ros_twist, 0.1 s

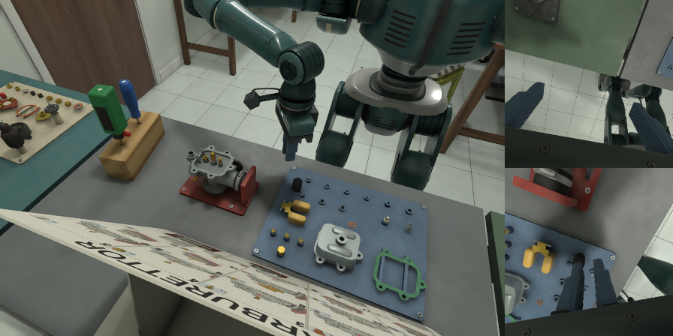R 386 -215 103, 1 -1 -100, -84 -54 -1, 14. L 331 366 308, 0 0 -100, 0 -100 0, 110. Base. Camera 861 -113 563, -63 -25 -73, -37 93 0

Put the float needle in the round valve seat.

right_twist: {linear: {x: -0.066, y: 0.142, z: -0.083}, angular: {x: -0.02, y: -0.01, z: 0.56}}
right_gripper: {position: 0.014}
left_twist: {linear: {x: 0.000, y: 0.000, z: 0.000}, angular: {x: 0.00, y: 0.00, z: 0.00}}
left_gripper: {position: 0.110}
cmd_vel: {linear: {x: 0.000, y: 0.000}, angular: {z: 0.00}}
